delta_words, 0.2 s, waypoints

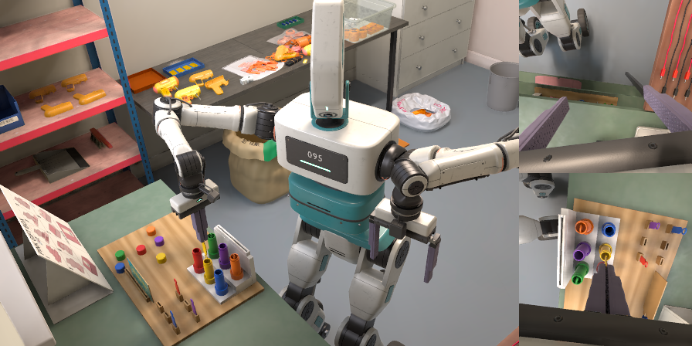R -257 1054 1134, -1 100 1, -79 0 -61, 2. L 254 975 908, 0 100 0, 79 0 -61, 128. Base. Camera 1259, -5 60 80, 100 9 0

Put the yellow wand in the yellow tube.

R down 7 ccw 1 close 2 L right 0 B500500500
